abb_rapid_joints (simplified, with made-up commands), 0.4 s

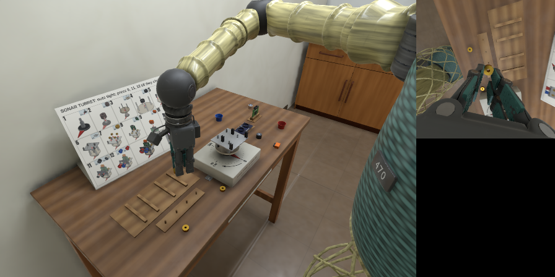R joints 86 55 81 128 80 82 41, 560 -184 190, 0 0 -100, 54 -84 0, 18. Torso joints 839. Base. Camera 394 289 648, 16 -79 -59, -98 -19 0
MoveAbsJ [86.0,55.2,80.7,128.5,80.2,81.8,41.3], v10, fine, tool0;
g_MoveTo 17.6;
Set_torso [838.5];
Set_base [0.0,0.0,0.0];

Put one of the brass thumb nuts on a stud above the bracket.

MoveAbsJ [86.0,55.2,80.6,128.5,80.1,81.8,41.4], v400, fine, tool0;
g_MoveTo 0.0;
Set_base [0.1,0.0,-12.8];
